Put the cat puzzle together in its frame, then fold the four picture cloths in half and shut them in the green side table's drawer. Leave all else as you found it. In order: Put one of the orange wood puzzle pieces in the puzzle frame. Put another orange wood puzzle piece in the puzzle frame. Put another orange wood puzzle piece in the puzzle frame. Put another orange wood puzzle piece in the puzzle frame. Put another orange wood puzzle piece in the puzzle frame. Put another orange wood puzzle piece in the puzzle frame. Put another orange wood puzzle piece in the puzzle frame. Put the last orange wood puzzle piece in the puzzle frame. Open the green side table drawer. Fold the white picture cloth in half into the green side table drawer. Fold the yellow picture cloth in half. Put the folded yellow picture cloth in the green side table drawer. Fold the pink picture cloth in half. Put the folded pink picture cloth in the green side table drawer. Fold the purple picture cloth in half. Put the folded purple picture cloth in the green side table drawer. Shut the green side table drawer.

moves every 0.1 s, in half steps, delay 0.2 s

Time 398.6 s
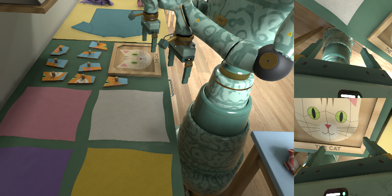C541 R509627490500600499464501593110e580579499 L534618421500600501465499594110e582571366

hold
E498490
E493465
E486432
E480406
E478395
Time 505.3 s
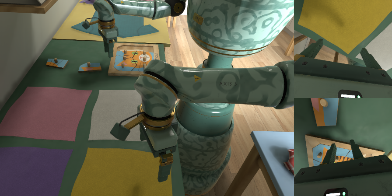C541 R461630468501600500453500588041e529575485 L509615325500600500465500594110e581549325

R458512458
R454514466
R452518470
R462518478
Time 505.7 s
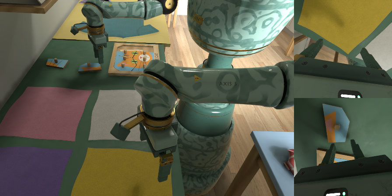C541 R450634458500600500453500588044e519569477 L509615325500600500465500594110e581549325

R474512486498498500503
R486506494
R496502498500500502495
hold
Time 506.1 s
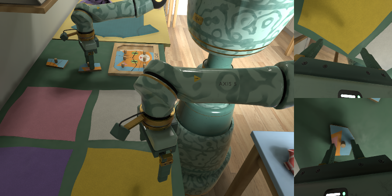C541 R443637455501600500452501588047e510564475 L509615325500600500465500594110e581549325

hold
hold
hold
R498498502500500500492
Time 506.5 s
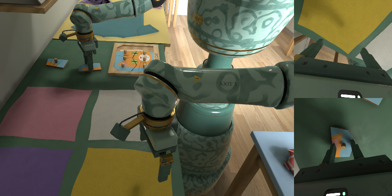C541 R443637454500600500452500588042e511564474 L509615325500600500465500594110e581549325

R498498504
R498500504500500500492
R500500502
R500498500500500500492
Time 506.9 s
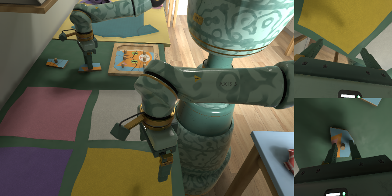C541 R443637455500600500452500588026e510564475 L509615325500600500465500594110e581549325

hold
R500500500500500500492
hold
R502500500500500500495
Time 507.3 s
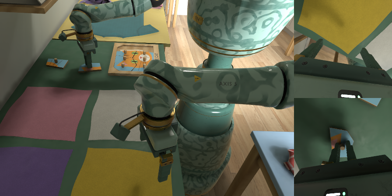C541 R443637455500600500452500588012e510564475 L509615325500600500465500594110e581549325

hold
R500500500500500500495
hold
hold
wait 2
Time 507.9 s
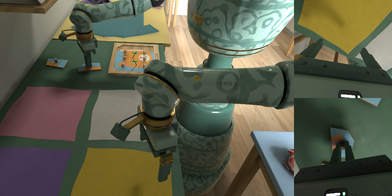C541 R443637455500600500452500588012e510564475 L509615325500600500465500594110e581549325

R506486504e510510510
R512474510
R518474530
R522480548
R524484558
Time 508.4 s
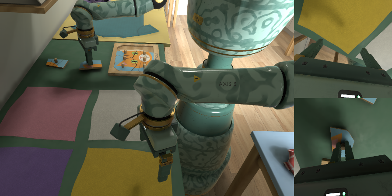C541 R445633458500600500452500588012e514567477 L509615325500600500465500594110e581549325

R524486562
R526490562500502500500e528522544
R528494560500506500500e528520544
R530496560
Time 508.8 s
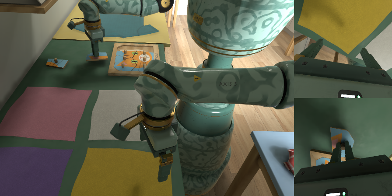C541 R450630471499600499453500588012e521573486 L509615325500600500465500594110e581549325

R530496560500504498500
R530496560502506498500
R530496558502506500500
R534498554500504500500e536510538
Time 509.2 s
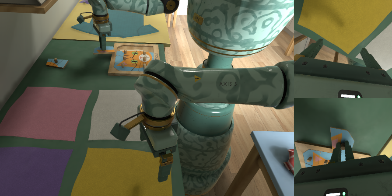C541 R457629484500600500456500590012e528576494 L509615325500600500465500594110e581549325

R542502548500504500500e540510536
R550504540e548510528
R556506530e554508520
R560510524
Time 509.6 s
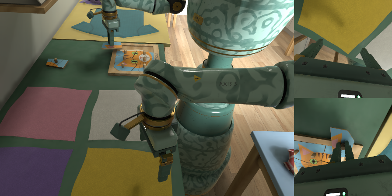C541 R466629495499600500459500591012e538579501 L509615325500600500465500594110e581549325

R560512520
R548512512
R534512504
R518508502
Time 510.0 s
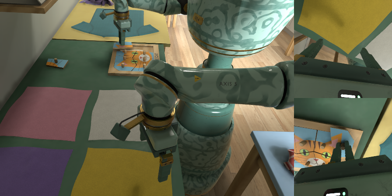C541 R479632499499600500459500591012e550580503 L509615325500600500465500594110e581549325

hold
hold
hold
hold
R500500498
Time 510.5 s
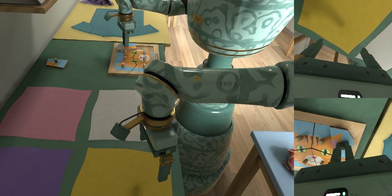C541 R480632499500600500459500591012e553580502 L509615325500600500465500594110e581549325

R500502498500498500500
hold
R502500500
hold
hold
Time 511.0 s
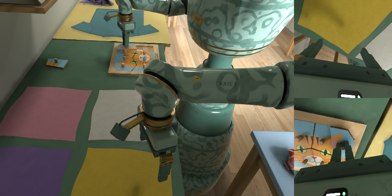C541 R480633499500600500458500591012e553580502 L509615325500600500465500594110e581549325

hold
R500500500
hold
R500500500
R500502500
R500504500
R500504502
R500504502
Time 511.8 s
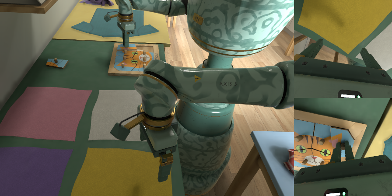C541 R480633499500600500458500591012e553580501 L509615325500600500465500594110e581549325

R502504500
R502504500e500500506
R500504500
R500502500
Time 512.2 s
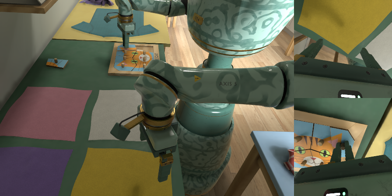C541 R480634499500600500458500591012e553580502 L509615325500600500465500594110e581549325

R500502500
hold
hold
R500502500
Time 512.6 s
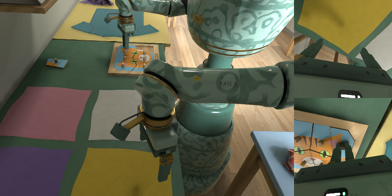C541 R480635499500600500458500591012e553580502 L509615325500600500465500594110e581549325

hold
R500500500
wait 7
R500498500
hold
hold
R500500500500500500522
hold
hold
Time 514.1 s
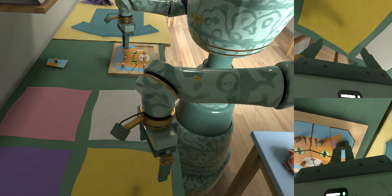C541 R480635499500600500458500591013e552580501 L509615325500600500465500594110e581549325

hold
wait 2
R500486500
R498472498500500500503
R484474490
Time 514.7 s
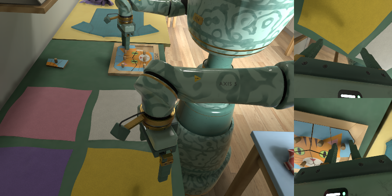C541 R480634499500600500458500591034e552580502 L509615325500600500465500594110e581549325

R468482480
R456490470
R450496466500498498504e446496486
R448500464e444494486
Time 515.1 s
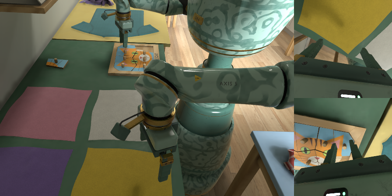C541 R475630495500600500458500591037e546580500 L509615325500600500465500594110e581549325

R446500466e446492478
R448500466e450490474
R448502464e450488472
R448506468
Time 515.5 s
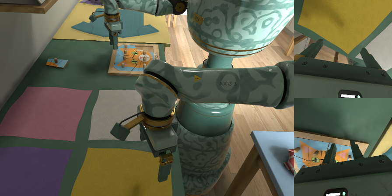C541 R462630487501600500457500590041e533578496 L509615325500600500465500594110e581549325

R446508470500498502503
R446508470
R448508470498500500500
R458508476
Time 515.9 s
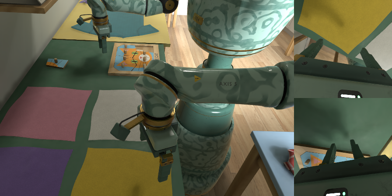C541 R452632480501600500457500590044e521574489 L509615325500600500465500594110e581549325

R470504484
R484502492
R496500498500500502500
R500498500
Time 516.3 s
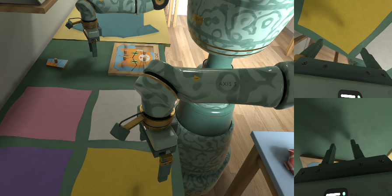C541 R443633476501600500457501590044e514569485 L509615325500600500465500594110e581549325

hold
hold
Re500504508 L500498500
R500498500
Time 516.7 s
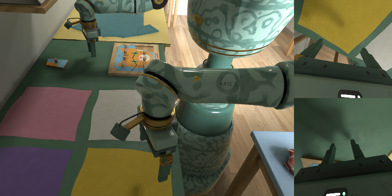C541 R443633476500600500457500590044e514569485 L509615325500600500465500594110e581549325

Re502516504 Le502506494
Re502524504 Le502512490
Re502528506 Le502514490
Re500530506 L500496500e502514488
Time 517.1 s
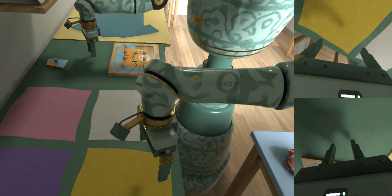C541 R443633475500600500457500590044e514573487 L509615325500600500465500594110e581551324

R502498502e500534508 Le502516488
Re498538510 Le500518486
Re496540512 Le500520484
R498498502e492542514 Le500522484
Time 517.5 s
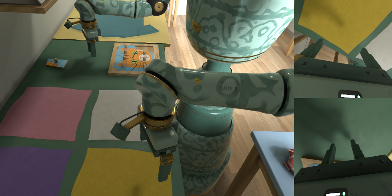C541 R443633476500600500457500590044e514580488 L509615325499600500465500594110e581554321

Re490542516 Le498522484
Re488542518 L500498500e498520482
Re488542520 Le496520484
Re484540522 Le496520484
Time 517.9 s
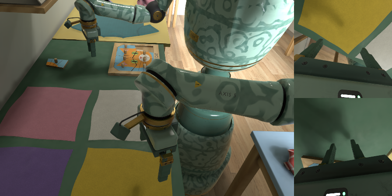C541 R443633476500600500457500590044e512590492 L509615325499600500465500594110e581559317

R500498500500500500500e482538526 Le496520484
Re480536530 Le496520484
R500500500e476534534 L500500500e496518484
Re474532536 Le494518484
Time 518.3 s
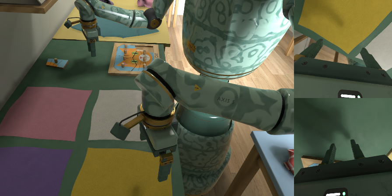C541 R443633476500600500457500590044e509598497 L509615325500600500465500594110e581564314

Re472528540 Le494520484
Re470524540 Le494518486
Re474516536 L500500500e496514488
Re476510534 Le496512492
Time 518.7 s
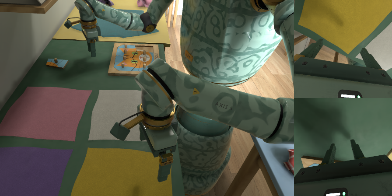C541 R443633475500600500457500590044e503605506 L509615325500600500465500594110e580568310

R500500500e480504530 Le496510494
R500502500e484502524 Le498508494
Re488502516 L500502500
hold
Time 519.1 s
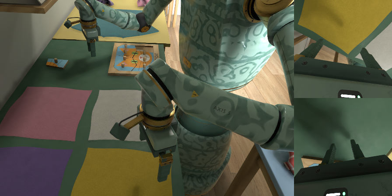C541 R443633475500600500457500590044e498606512 L509615325500600500465500594110e579570308

hold
hold
hold
R490502496
